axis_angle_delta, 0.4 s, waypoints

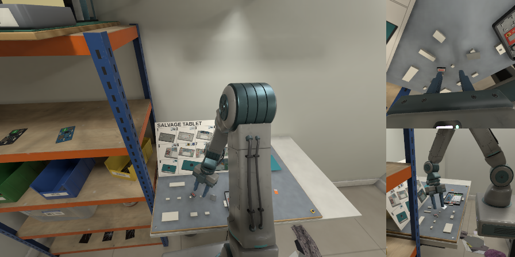R 386 43 58, -24 28 -93, -73 -68 -2, 41. Base. Camera 9 137 731, 79 -12 -61, -16 -99 0

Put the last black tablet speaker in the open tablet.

position: 1.6 2.8 -0.6; rotation: -0.08 0.09 -0.99 6.8
base: 0.0 0.0 0.0
